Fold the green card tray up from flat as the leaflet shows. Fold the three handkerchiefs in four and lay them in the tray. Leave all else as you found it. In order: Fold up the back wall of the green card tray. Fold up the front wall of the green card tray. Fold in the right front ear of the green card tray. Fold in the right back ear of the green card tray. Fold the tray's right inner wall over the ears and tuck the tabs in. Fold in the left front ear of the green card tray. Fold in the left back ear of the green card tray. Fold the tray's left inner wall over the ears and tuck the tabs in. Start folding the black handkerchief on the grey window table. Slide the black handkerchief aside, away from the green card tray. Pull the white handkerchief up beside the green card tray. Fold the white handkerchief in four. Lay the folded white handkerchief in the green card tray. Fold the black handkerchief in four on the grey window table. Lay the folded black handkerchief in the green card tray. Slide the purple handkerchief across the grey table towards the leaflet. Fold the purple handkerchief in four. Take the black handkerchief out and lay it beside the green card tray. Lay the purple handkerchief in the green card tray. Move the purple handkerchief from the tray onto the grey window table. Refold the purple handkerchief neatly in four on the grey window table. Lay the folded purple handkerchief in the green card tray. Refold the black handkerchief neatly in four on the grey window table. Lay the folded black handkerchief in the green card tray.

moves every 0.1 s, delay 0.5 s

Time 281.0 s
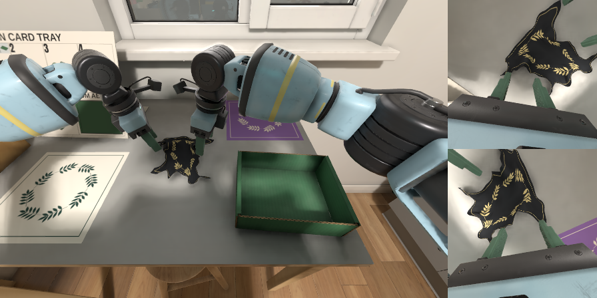C546 R485586338482598505530501595067e561541296 L452587340521597511548500412047e386545280 E500546

L500500500500500500497
hold
L500500500500500500500
hold
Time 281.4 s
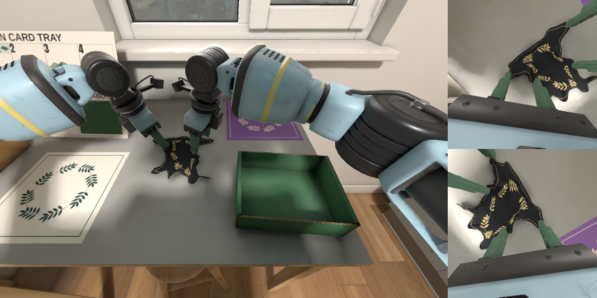C546 R482587340481598507539501592064e557541296 L455588343520597515562500422047e388544281 E500546

hold
R501500499499499498500 L499501500499502502500
R502501499498498495497 L498502499497503504500
R503503499498497493500 L497502499495505507500
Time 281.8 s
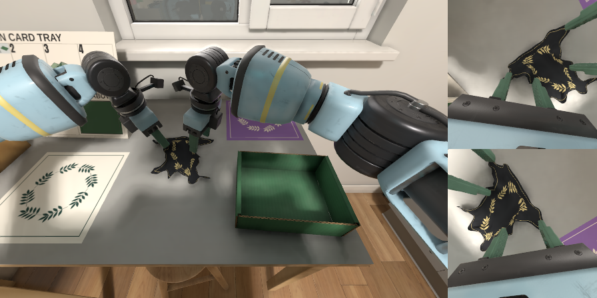C546 R482587341481598508541501591064e557541296 L455588343521597516564499423044e388544281 E500546

R504504499497497492500 L497503498494507509500
R505504499497496491500 L497504498493507509500
R504505499497496491500 L497505498494507509500
R503507499498497493500 L497506499495506508500
R502508499499498496500 L498508500496504505500
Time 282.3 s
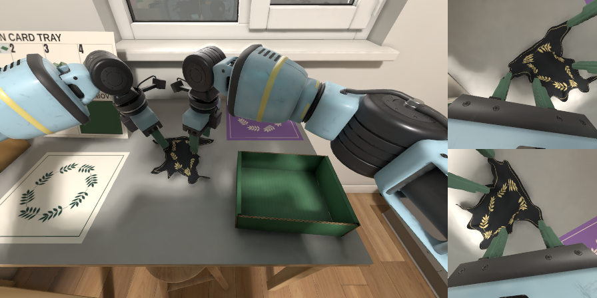C546 R483587340485599506539501592064e556541295 L454589343517598512562499421044e389544282 E500546

R502509500499499498500 L499510500498502503500
R500508500 L499510500
R500505500 L500506500
hold
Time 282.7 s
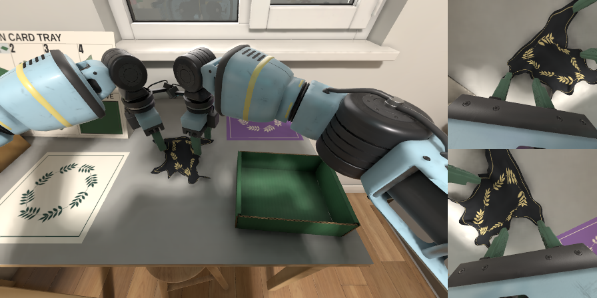C546 R484589340496600501534500594061e549540295 L453590342506600503554500416044e395542286 E500546

hold
hold
hold
R500501500 L500501500
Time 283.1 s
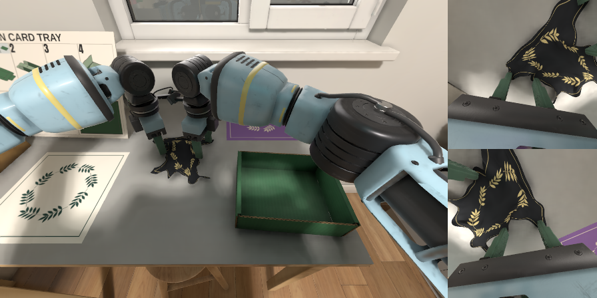C546 R485593340500600499532501595061e546541294 L453594342500600500550499414044e398543287 E500546

R500504500 L500504500
R500506500 L500507500
R500507500 L500510499
R500510501 L500513499
R500513501 L500515500
R500515501 L500517500
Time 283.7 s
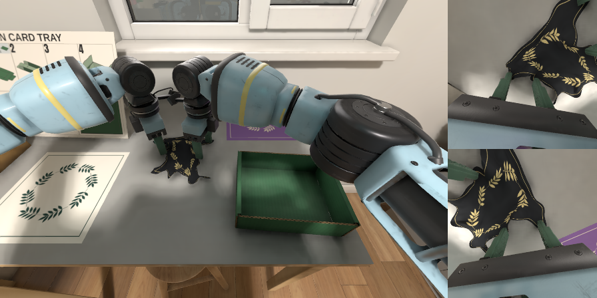C546 R485593340500600499532501595061e547542294 L453595342500600500551500414044e398544287 E500546

R500517501 L500518499
L500519499
hold
hold
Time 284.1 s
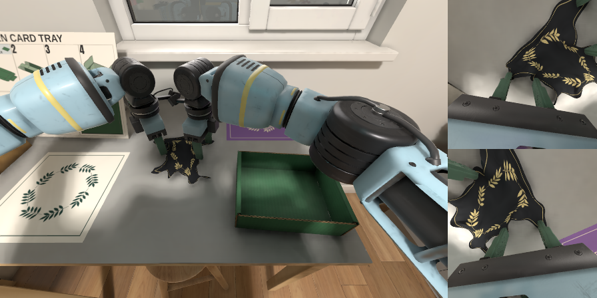C545 R485594340499600499532501595061e547543295 L453595343501600501551500414044e398544288 E500546

hold
hold
R500518501499500499500 L500519500497500500500
hold
L500520499
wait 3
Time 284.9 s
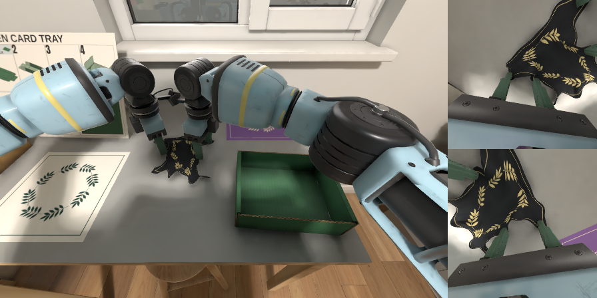C545 R485594341499600500532501595061e546543295 L453595343501600501551501414044e397544288 E500546

L499520499498501500503
R501519500499498499500 L498520498498504500500
R503518499499497499506 L497520496497507500506
R505519497499495499500 L494520494498511500500
R506519496499494499505 L492520492498512501506
R507519494499494498500 L491520491497512501500
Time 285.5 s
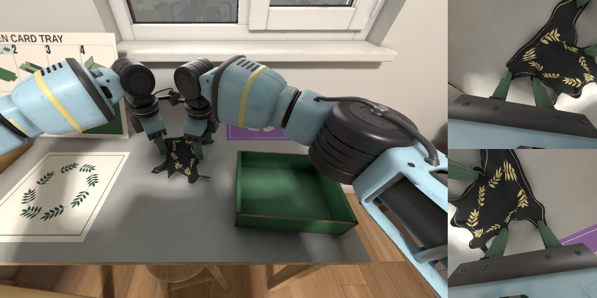C545 R485594341499600500532501595061e546543295 L453595343501600501551500414044e398545288 E500546

R508519493499494498504 L491520490497511501507
R508519493499494498500 L490520489498510502500
R508519493499494498505 L490520490498509502507
R508519493499494498500 L490520491498509502500
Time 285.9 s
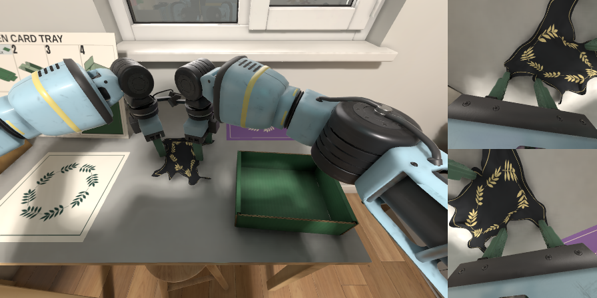C545 R485594340498600500528501596067e548543296 L452595342502600501542501409051e396545288 E500546

R508519493499495498505 L490520490498508502507
R508519493499495497500 L490520490498507502500
R508519493499495497505 L490520490498507502507
R508519493500496498500 L489520490498506502500
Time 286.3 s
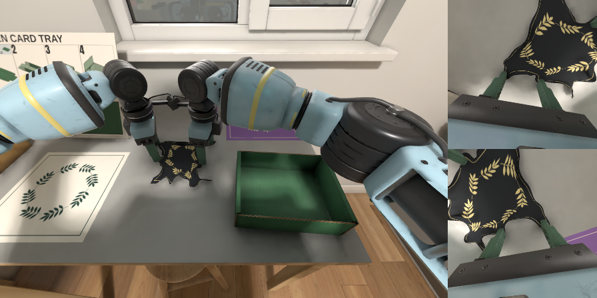C545 R487594338498600500521501598075e552544296 L450595339502600501529501404064e393545285 E500546

R508519493500496498505 L489520491498505502508
R508519493500496498500 L490520490499505502500
R508519494500496498500 L490520491499505502504
R507519495 L491520492499504502500
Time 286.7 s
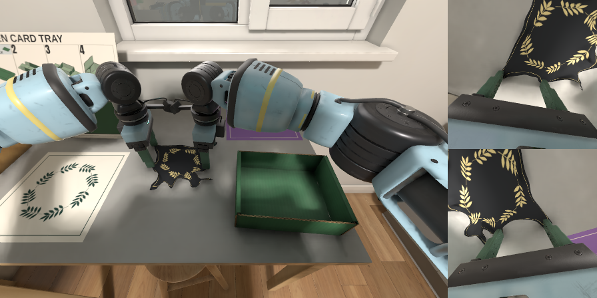C545 R489594334498600500513501599084e556544296 L448595335502600501516501401077e390545283 E500546

R506519496500498497500 L492520494499502502500
hold
R504519499500499498503 L494520497499501502500
R504519499500499498500
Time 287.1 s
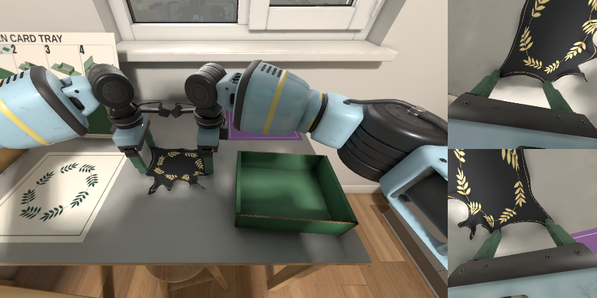C545 R491594331498600500507501600093e560544297 L445595332502600501508501400091e386545281 E500546

L495520498
R503519500
hold
hold
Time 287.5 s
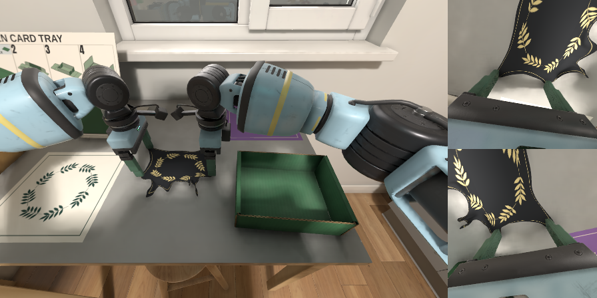C545 R492594330498600500505501600093e562544297 L444595330502600501504501400094e385546280 E500546

L494520498499500502503
R505520500 L492521498497500503500
R507521500500500498504 L490521498497499503503
R508521500500501498500 L489522498
R509521501500501497505 L489522499496499502503
R509521502500501497500 L489522500496498503500
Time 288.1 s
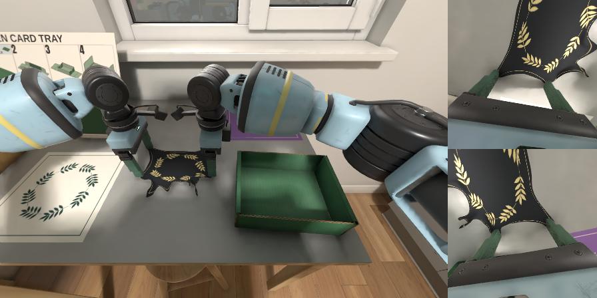C545 R492594330498600500504501600095e562544297 L444595330502600501504501400094e385546280 E500546

R509522503499501497503 L488522500496497502504
R511522503 L487523500
R511522503499502497503 L488523500
R511522503 L488523500496498503500
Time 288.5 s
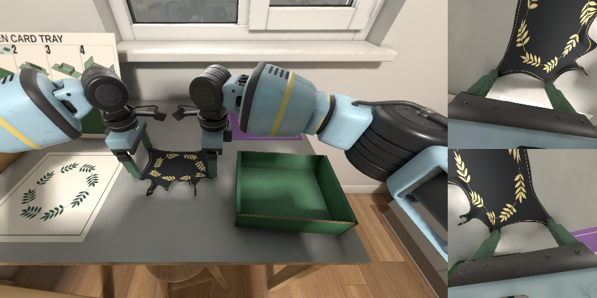C545 R493594330497600500504501600098e563545297 L443595330501600500504500400099e384546280 E500546

hold
L489523500
L490523500496498503503
L490523500496498503503
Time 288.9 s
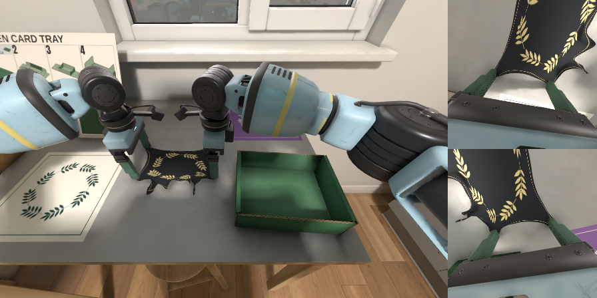C545 R494594330497600500505501600104e564545297 L442595330501600500504500400104e383546279 E500546

hold
hold
hold
R509523503
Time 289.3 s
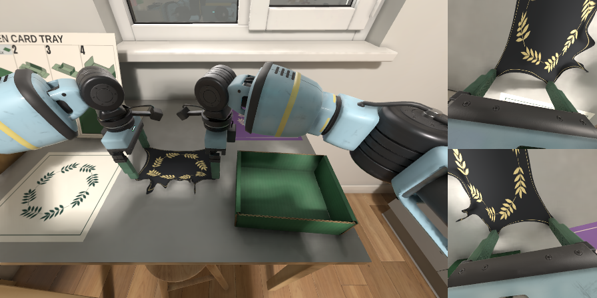C545 R495594330497600500506501600106e565545297 L441595330501600500505500400104e383546279 E500546

R511523504498501495500 L489523501
R513523505498501494500 L488524501
R513523505 L487524501
R512524504498500496500 L486524501
R512524504 L486524500496499503500
R513524504498500496503 L486524500
